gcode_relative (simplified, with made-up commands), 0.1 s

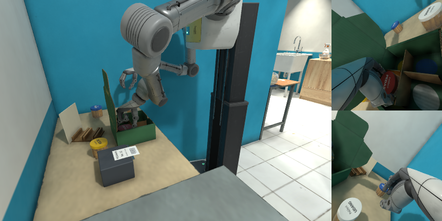R 475 -221 179, 32 13 -94, 91 21 35, 22, tips 15 31 134, 25 70 135, 7 70 135, -11 70 131. L 490 140 71, 12 19 -97, -88 47 -2, 39, tips 14 -20 134, 17 -103 136, 7 -48 68, -11 -46 60. Base. Camera 454 915 467, -18 -91 -38, -98 21 -2

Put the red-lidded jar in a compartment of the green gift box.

T1 G91 G1 X-3.2 Y13.4 Z-6.0 A0.3 B3.9 C-0.3 S22.4
T2 G91 G1 X1.7 Y-0.2 Z0.1 A0.0 B0.0 C0.0 S38.2
